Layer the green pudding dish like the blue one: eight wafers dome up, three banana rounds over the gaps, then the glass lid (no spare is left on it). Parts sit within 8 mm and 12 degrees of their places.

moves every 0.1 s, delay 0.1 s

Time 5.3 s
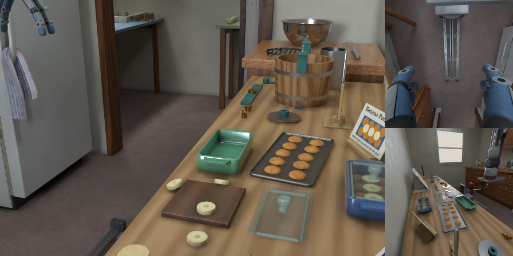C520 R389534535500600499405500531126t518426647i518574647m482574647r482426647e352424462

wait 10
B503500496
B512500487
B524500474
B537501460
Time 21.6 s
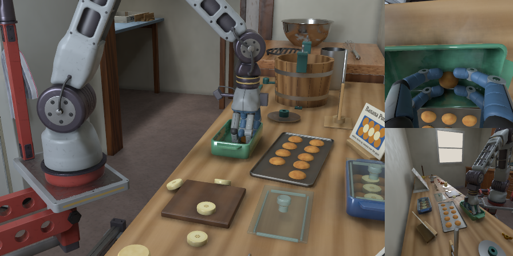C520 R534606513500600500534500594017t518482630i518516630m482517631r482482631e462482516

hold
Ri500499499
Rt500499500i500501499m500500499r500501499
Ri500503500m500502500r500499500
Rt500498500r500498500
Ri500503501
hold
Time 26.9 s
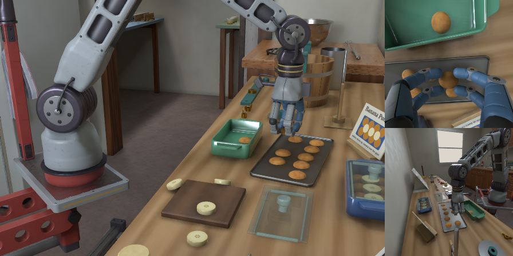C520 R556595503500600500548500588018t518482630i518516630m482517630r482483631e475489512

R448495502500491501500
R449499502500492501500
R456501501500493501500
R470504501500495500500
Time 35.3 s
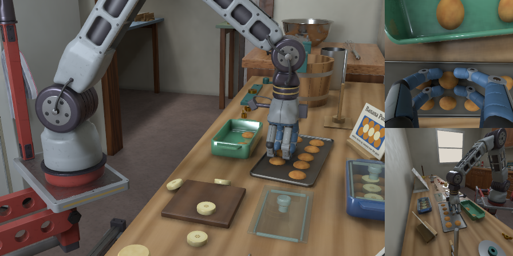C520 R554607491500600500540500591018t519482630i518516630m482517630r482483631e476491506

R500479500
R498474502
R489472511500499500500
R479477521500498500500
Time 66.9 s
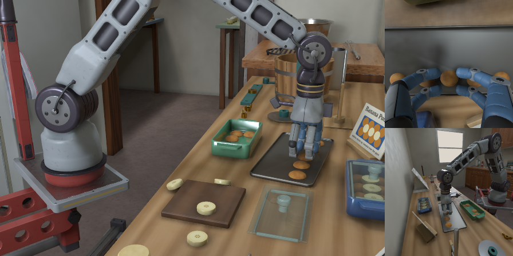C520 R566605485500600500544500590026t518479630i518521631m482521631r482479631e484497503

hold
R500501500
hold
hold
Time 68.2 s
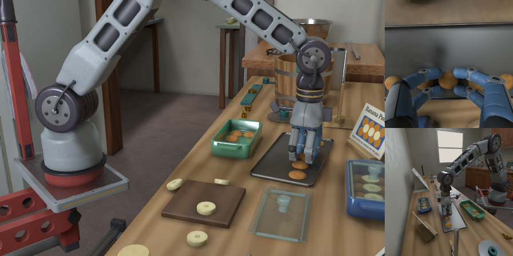C520 R566607485500600500545500589018t518482630i518516630m482516631r482482631e485498503

hold
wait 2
R500495500
R500488500
R500479500
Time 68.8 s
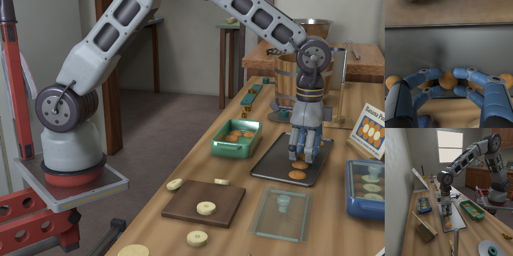C520 R566605485500600500545500589018t518482630i518516630m482516631r482482631e485498503

R498474501
R491471504501499502500
R481472509501498503500
R468481516502497505500
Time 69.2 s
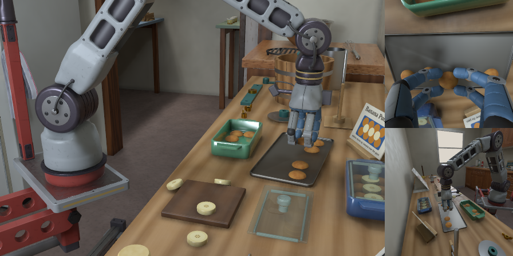C520 R564595486499600501544500590018t518482630i518516630m482516631r482482631e481494504

R457492521503497506500
R452499523503496507500
R452500523503496507500
R453500523503496507500
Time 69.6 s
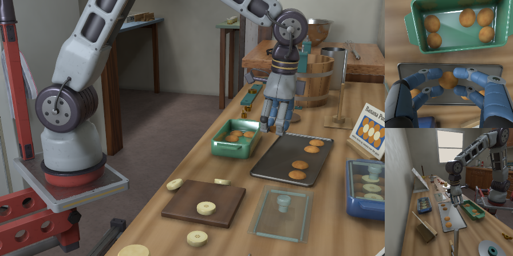C520 R546592494491600504539500592018t518482630i518516630m482516631r482482631e470487507

R453501522503496507500
R456500521503496507500
R463501518502497506500
R475504512501498504500
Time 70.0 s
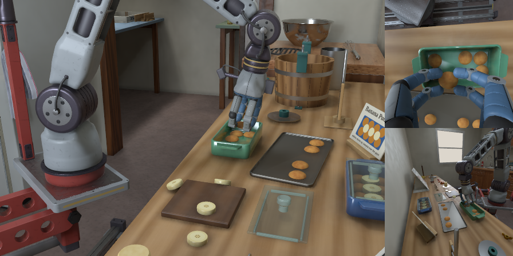C520 R528592503482598507535500594018t518482630i518516630m482516631r482482631e460482511

R486507507501499503500
R494506503
hold
hold
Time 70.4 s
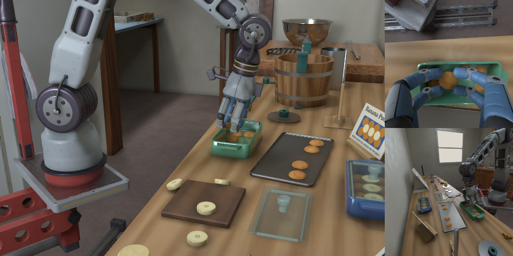C520 R522594506479597507533500594018t518482630i518516630m482516631r482482631e457481512

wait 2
R500509501
R500518501
R499523502
R499520501
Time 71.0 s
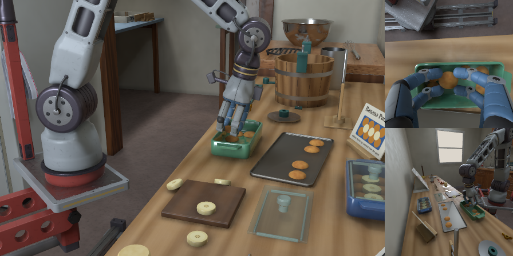C520 R522597506479597508533500594018t518482630i518516630m482516631r482482631e459481512

R499517501
R499513500
R499508500
hold
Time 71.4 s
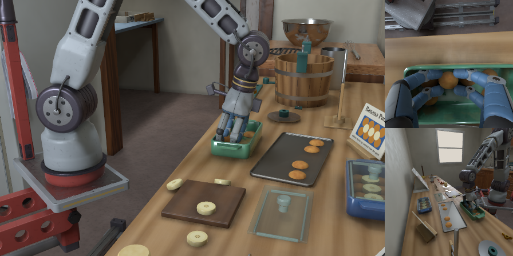C520 R522604506479597508533500594018t518482630i518516630m482516631r482482631e463483512

hold
hold
Rm500499500r500502500
Rt500501500i500499500m500499500r500501500
Rt500499500i500501500m500501500r500499500
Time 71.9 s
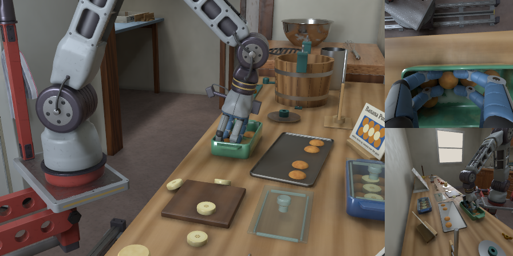C520 R522605506479597508533500594018t518482630i518516630m482517631r482482631e463483512

hold
Rt500498500i500502500m500502500r500498500
Ri500503500m500503500r500499500
Rm500502500
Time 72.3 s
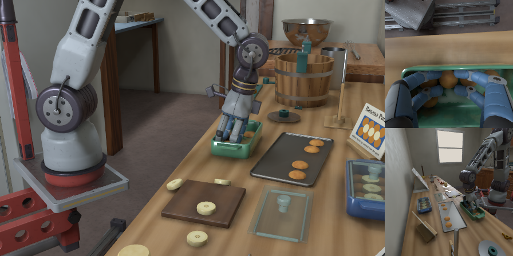C520 R522605506479597508533500594020t518481630i518517631m482518631r482481631e463483512

hold
hold
R501492501
R502482500
R504472499
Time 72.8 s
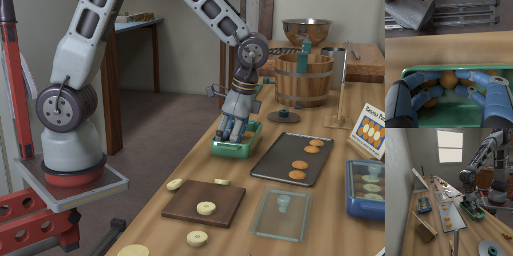C520 R522604506479597508533500594023t518480630i518519631m482519631r482481631e463483512

R508469495
R520476484499500497500
R532488473498500495500
R539498466498500494500
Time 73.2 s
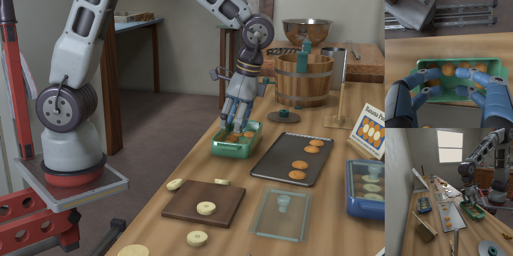C520 R526593504480598507533500594023t518480630i518519631m482519631r482481631e459481512

R541500465498500493500
R541501464497500493500
R542501465497500492500
R541502465497500493500
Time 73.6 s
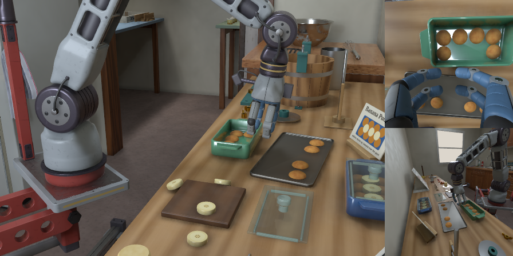C520 R542592490489599504533500594023t518480630i518519631m482519631r482481631e468486506

R539503467497500493500
R532508472498500494500
R523513480498500495500
R512517489
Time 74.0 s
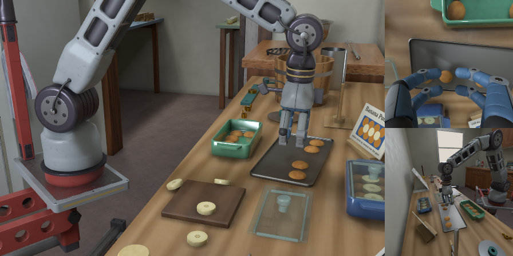C520 R558594477498600501533500594023t518480630i518519631m482519631r482481631e477492500

R505517497
R501511500
hold
hold
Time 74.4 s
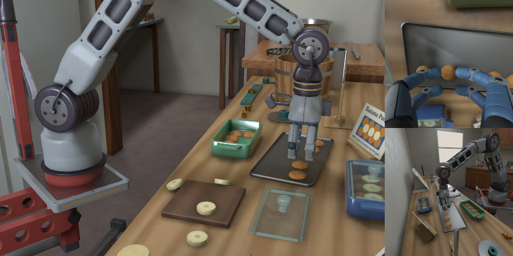C520 R561600474500600500533500594023t518480630i518519631m482519631r482481631e480495499

hold
hold
R497507501t500498500i500502500m500502500r500498500
R496514501
R497517500i500502500
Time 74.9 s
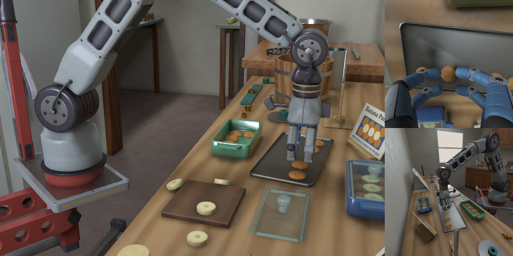C520 R560602474500600500533500594025t518479630i518520631m482520631r482480631e480495499

R499514500
R499508500
R500503500
hold
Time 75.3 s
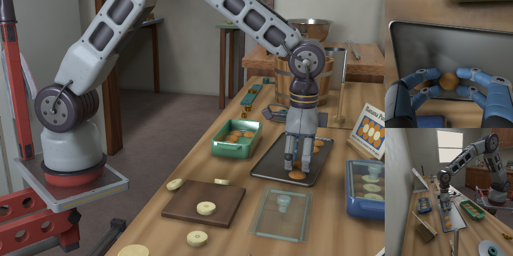C520 R560606474500600500533500594027t518479630i518521631m482521631r482479631e482496498

hold
hold
R500501500
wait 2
Rt500504500i500497500m500496500r500504500
R500501500t500506500i500495500m500495500r500505500
Rm500495500r500505500
Rt500503500i500495500m500495500r500505500
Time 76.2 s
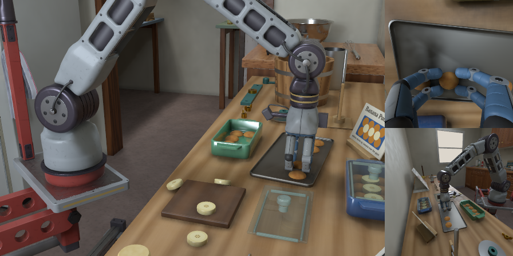C520 R560607474500600500533500594019t518483630i518518630m482518631r482482631e482496498

Rt500498500i500495500m500499500r500500499
Rt500499499i500498499m500498499r500502499
Rm500498498r500503498
Rm500498499
hold
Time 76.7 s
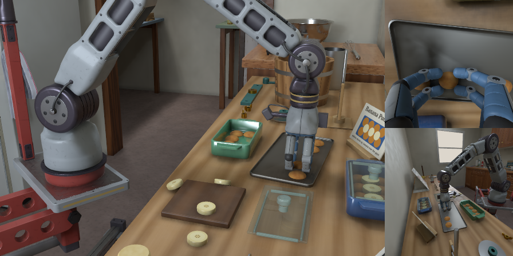C520 R560607474500600500533500594018t518482630i518516630m482517631r482482631e482496498

hold
Rr500503499
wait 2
R500495500
R500488500
R500478500
R498472502
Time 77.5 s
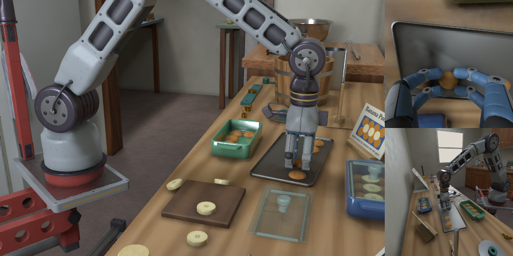C520 R560605474500600500533500594018t518482630i518516630m482517631r482482631e481496498

R490469510500500498500
R480472520499500496500
R469482530498500494500
R462493536497500492500
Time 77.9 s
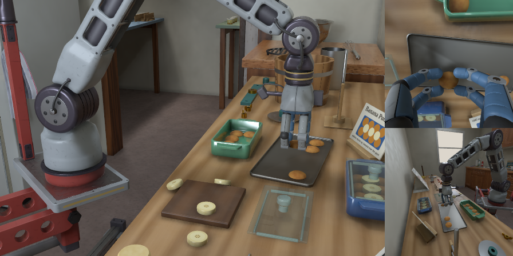C520 R556593478503600499533500594018t518482630i518516630m482517631r482482631e473489502

R459499540497500492500
R459500540497500492500
R462501537498500492500
R466501533498500493500
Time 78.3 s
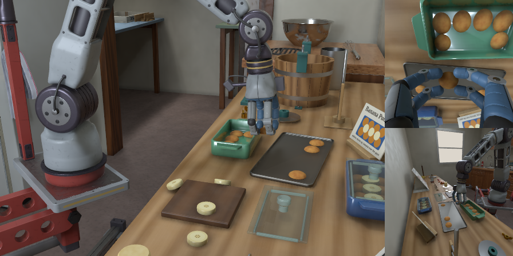C520 R541592493514599495533500594018t518482630i518516630m482517631r482482631e454479511

R476504523499500496500
R487507514499500498500
R495506505500500499500
hold
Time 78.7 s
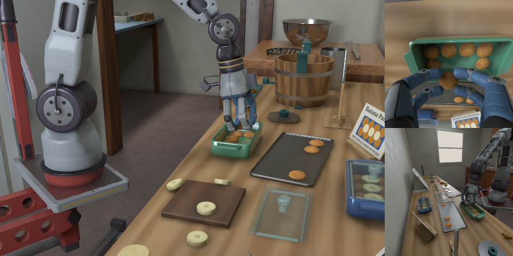C520 R531593503521597492534500594018t518482630i518516630m482517631r482482631e442476515

hold
hold
hold
R501509500
R502518499
